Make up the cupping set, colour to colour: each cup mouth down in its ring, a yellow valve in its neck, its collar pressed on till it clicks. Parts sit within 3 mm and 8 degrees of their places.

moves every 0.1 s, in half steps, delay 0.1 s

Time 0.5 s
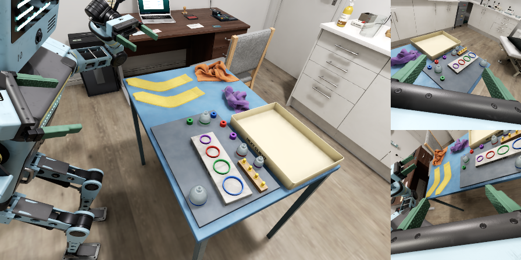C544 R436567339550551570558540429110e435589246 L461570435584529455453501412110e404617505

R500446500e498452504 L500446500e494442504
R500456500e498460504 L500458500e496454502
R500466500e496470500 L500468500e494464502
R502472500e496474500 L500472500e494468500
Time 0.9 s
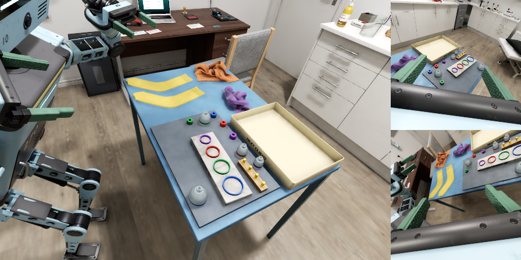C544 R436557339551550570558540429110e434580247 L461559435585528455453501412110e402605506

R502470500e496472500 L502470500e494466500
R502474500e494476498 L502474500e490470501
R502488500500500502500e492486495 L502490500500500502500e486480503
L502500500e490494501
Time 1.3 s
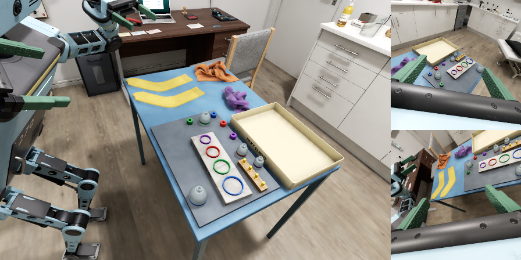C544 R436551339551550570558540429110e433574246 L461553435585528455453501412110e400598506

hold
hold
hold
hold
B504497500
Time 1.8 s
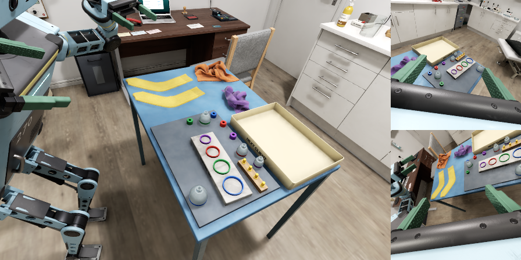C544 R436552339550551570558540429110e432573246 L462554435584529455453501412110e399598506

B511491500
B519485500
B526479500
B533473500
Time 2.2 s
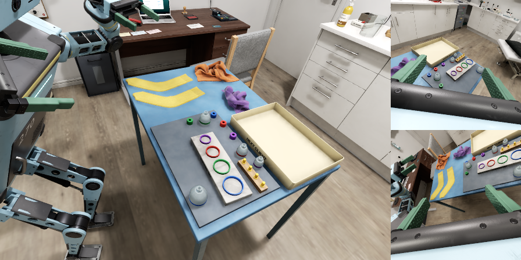C544 R440551336551551570558540429110e437573243 L466554433584529455453501412110e404598503

B538469501
B541467501
B542466501
B541466500
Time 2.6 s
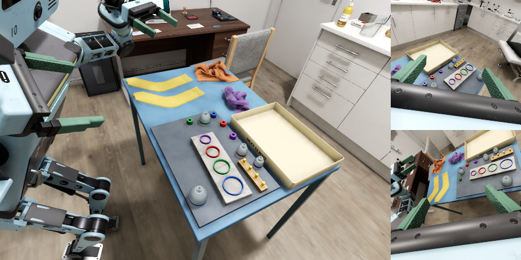C544 R458551325550551570558540429110e454573232 L483554422585529455453501412110e421598492

B540468500
B536471500
B531475501
B525480500
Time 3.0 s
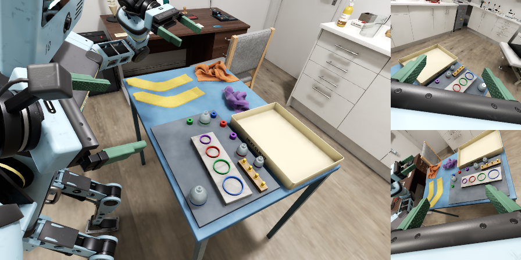C544 R478552313550551570558540429110e473573220 L503554410584529455453501412110e440598480

B518485500
B510492500
hold
hold
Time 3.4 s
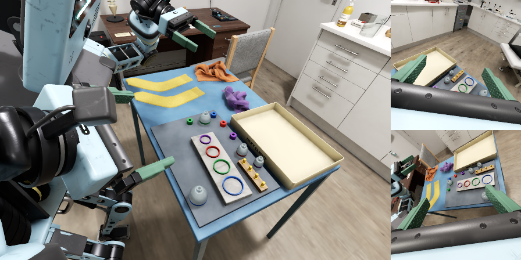C544 R487552307550551570558541429110e482573214 L512554404584529455453501412110e449598475

hold
hold
hold
hold
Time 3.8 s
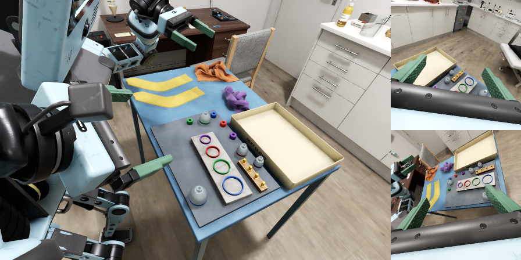C544 R486551307550551570558540429110e482573215 L511554404585529455453501412110e448598475

hold
hold
L502502500
L504508498500498504500
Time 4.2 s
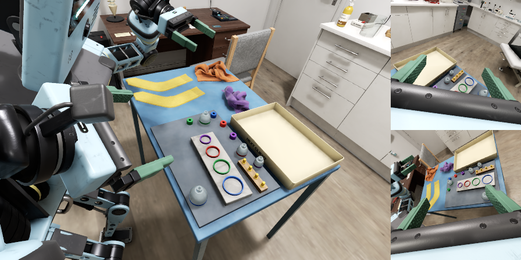C544 R486551307550551570558540429110e482573215 L511554404585529455453501412110e449598475

L506514496500498506500e500494500
L510522495501496510500e500492504
L514532495501494512500e500488502
L518540495501492516500e500486502
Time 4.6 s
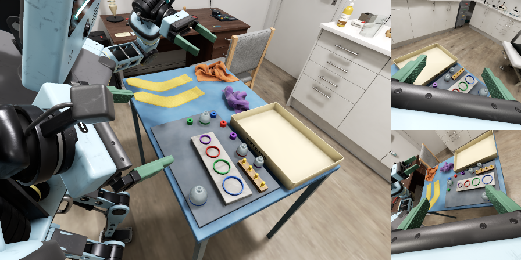C544 R486551307550551570558540429110e482573215 L513558403584534457455499411110e449597475

L518546495503490518500e500482504
L518554497503488520500e500482504
L520562501502486524500e500480504
L520568507502484524500e498478502
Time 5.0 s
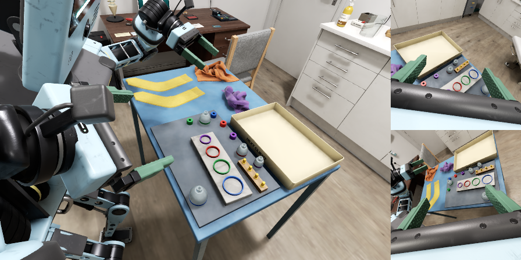C544 R486552307550551570558540429110e482573215 L517569403581547465463494407110e449593475

L517572511504482524500e496482506
L515576517504480524500e496480504
L511576521504478524500e494478506
L508576527504478522500e494482504
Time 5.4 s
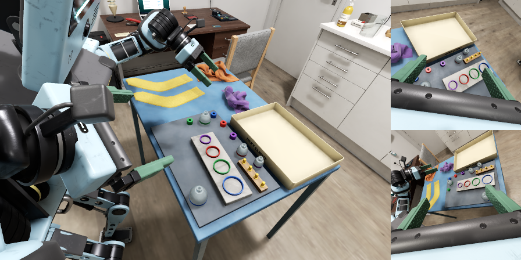C544 R486551307550551570558540429110e482573214 L521585405575562478478491403110e448589476

L504574530505476520500e494484504
L500572534507476521500e491486507
L495568538507476519500e492482503
L493564538505478516500e490490505
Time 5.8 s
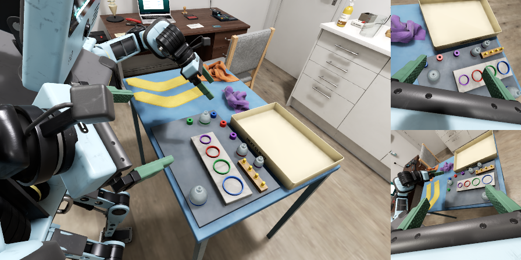C544 R486551307550551570558540429110e482573215 L522601412567574493497493400110e447585477

L493558536505480514500e494490502
L491550535505480512500e494488502
L492540531503482510500e494488502
L490534525503486508500e494494504
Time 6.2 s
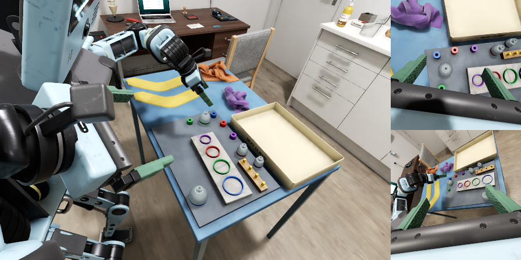C544 R486551307550551570558540429110e482573214 L520613420559580506514497401110e445583478

L493524520504490506500e498496500
L495516514502494504500e496498502
L498508506502496502500
L498504502
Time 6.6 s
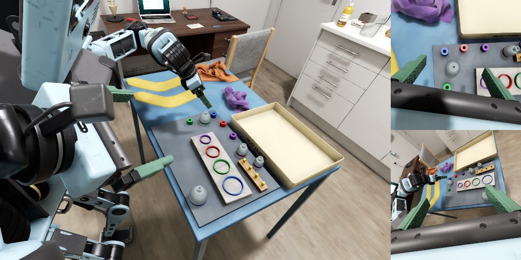C544 R486552307550551570558540429110e482573214 L519618424555583511520500402110e443582479

L500500500500500500500
L500500500
hold
L500504498
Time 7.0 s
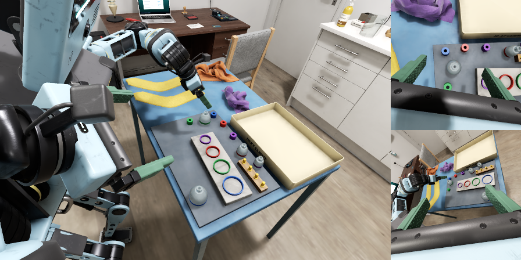C544 R486551307550551570558540429110e482573215 L519618424555583512521500402110e444582479

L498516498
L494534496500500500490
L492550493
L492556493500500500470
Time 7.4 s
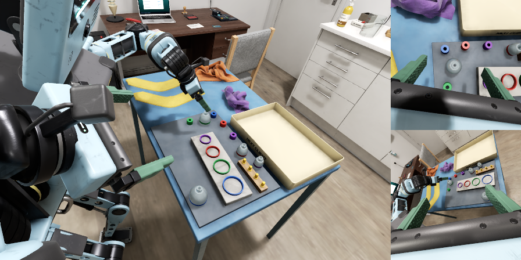C544 R486551307550551570558540429110e482573215 L518623423555583512521500402101e443583479

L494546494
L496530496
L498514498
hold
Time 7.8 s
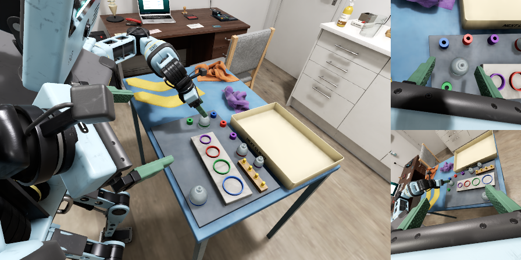C544 R486551307550551570558540429110e482573215 L517632422555583512521500402078e443587479

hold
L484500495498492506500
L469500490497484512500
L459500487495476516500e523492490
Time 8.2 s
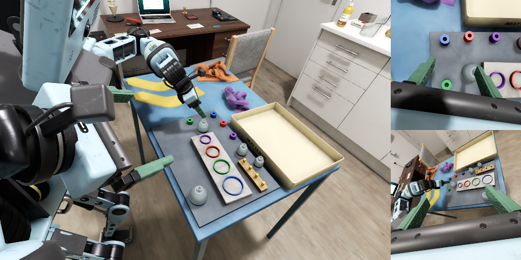C544 R486551307550551570558540429110e482573215 L515632422552584513525500403078e444588479

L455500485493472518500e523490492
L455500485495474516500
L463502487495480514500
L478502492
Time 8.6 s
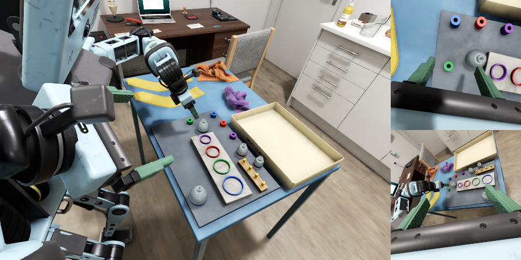C544 R486551307550551570558540429110e482573215 L505632419539590518542500409078e448586477

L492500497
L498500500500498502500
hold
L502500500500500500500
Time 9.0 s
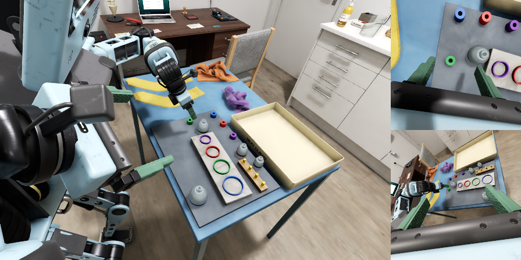C544 R486551307550551570558540429110e482573215 L503632418536592518545500411078e449586476

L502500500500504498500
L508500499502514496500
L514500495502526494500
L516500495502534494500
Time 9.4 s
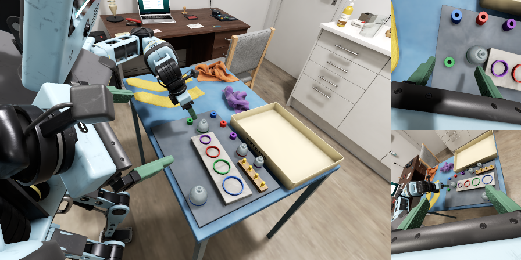C544 R486551307550551570558540429110e482573215 L505632418539591516539500408078e448587476

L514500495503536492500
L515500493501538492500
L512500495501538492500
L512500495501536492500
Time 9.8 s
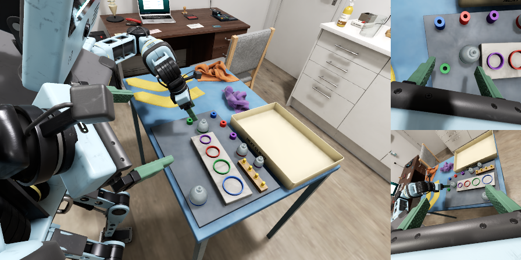C544 R486551307550551570558540429110e482573215 L508632416547588506512500401078e444587479

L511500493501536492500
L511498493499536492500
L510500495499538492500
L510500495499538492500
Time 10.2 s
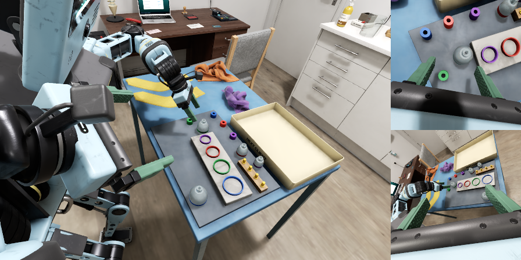C544 R486551307550551570558540429110e482573215 L510632415552585492484500401078e437587481

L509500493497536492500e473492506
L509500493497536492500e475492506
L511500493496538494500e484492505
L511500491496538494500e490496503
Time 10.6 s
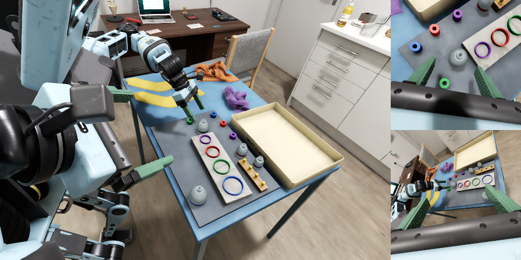C544 R486551307550551570558540429110e482573214 L512632414553581475458500409078e431586483

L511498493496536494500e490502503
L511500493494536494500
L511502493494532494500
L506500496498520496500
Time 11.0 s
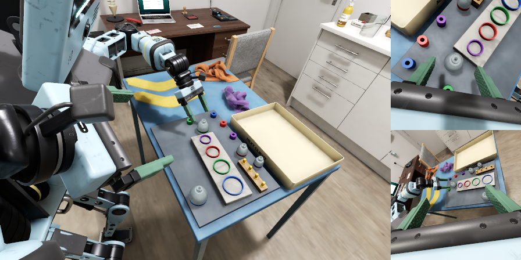C544 R486551307550551570558540429110e482573215 L515632412547578459435500424078e430586483

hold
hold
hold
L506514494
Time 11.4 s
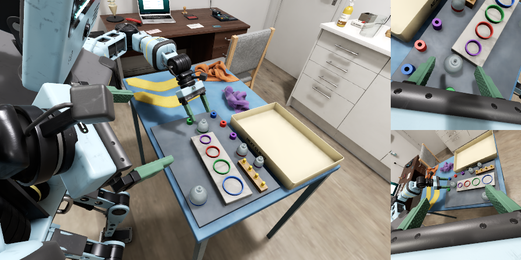C544 R486551307550551570558540429110e482573215 L515632412546577456431500428078e430586483

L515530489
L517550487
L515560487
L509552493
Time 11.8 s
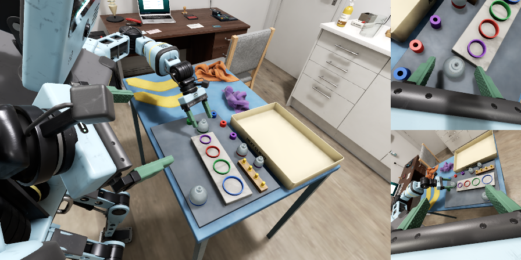C544 R486551307550551570558540429110e482573215 L518640409546577456431500428078e434588482

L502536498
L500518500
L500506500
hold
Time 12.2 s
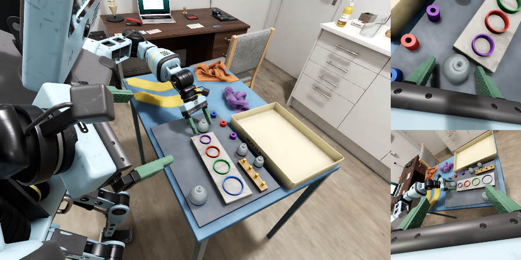C544 R486551307550551570558540429110e482573215 L519646409546577456431500428078e435592481

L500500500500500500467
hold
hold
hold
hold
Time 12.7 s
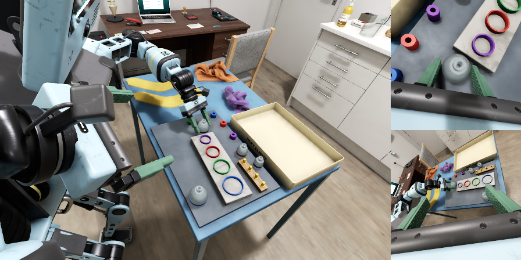C544 R486551307550551570558540429110e482573215 L519647409546577456431500428050e436592481

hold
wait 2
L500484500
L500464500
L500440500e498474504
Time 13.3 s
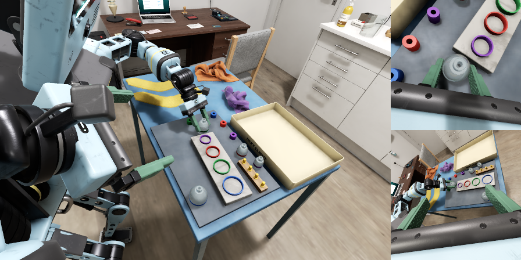C544 R486551307550551570558540429110e482573215 L519644409546577456431500428049e435591481

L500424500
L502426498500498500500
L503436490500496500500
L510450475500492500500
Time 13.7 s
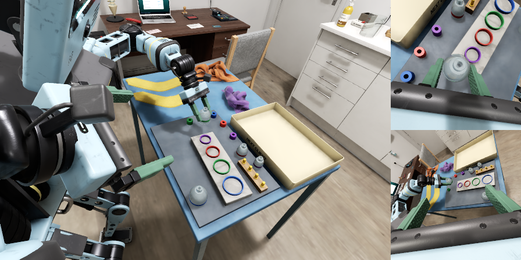C544 R486551307550551570558540429110e482573215 L519629408547577457432500427049e435586482

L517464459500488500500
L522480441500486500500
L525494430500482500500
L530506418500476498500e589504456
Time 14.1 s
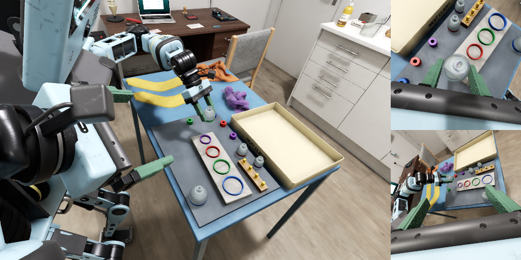C544 R486551307550551570558540429110e482573215 L523623398550577461438500421049e444585479

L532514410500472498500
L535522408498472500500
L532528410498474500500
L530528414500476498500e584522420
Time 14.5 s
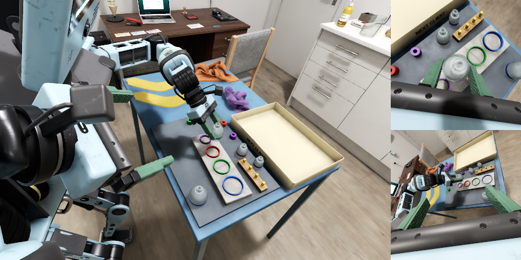C544 R486551307550551570558540429110e482573214 L530626379557577471455500411049e464588466

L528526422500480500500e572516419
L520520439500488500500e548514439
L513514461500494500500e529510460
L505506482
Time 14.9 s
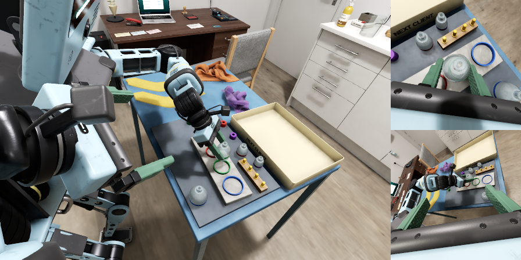C544 R486551307550551570558540429110e482573215 L535632363560577479466500406049e479592449

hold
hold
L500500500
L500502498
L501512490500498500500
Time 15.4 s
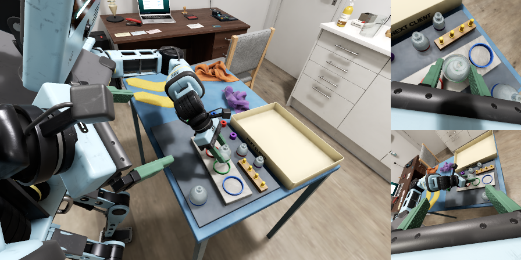C544 R486551307550551570558540429110e482573215 L535632362560577479467500406049e481592447

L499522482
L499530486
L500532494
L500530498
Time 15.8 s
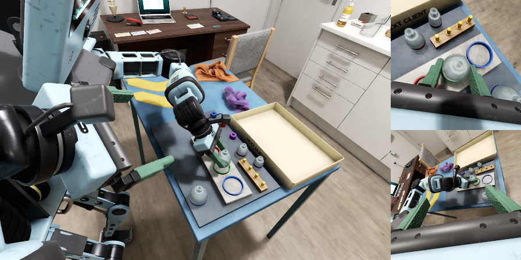C544 R486551307550551570558540429110e482573215 L535636359560577480468500405049e482595444

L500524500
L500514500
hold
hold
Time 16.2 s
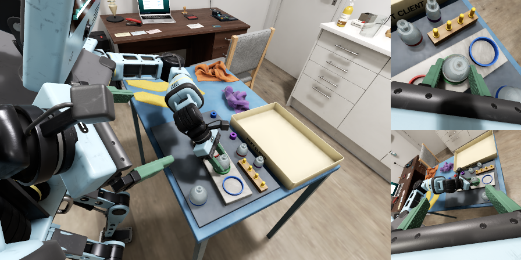C544 R486551307550551570558540429110e482573215 L535641359560577480468500405049e482598444

L498502500500500500518
hold
hold
hold
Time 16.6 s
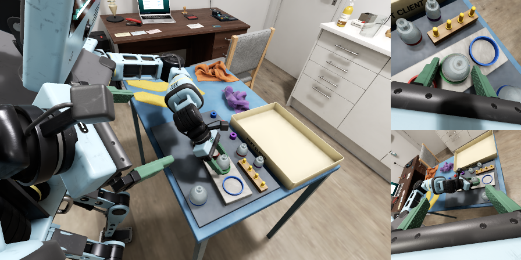C544 R486551307550551570558540429110e482573215 L535642359560577480468500405067e482599444

hold
hold
L498484502
L496466502
L492442505500502500500e501462508
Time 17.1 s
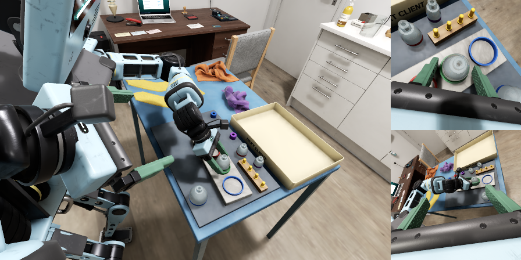C544 R486551307550551570558540429110e482573215 L535639359560577480468500405067e482598444

L491428507e501452512
L499432516500506502500
L506448523502512504500
L524468534502516502500
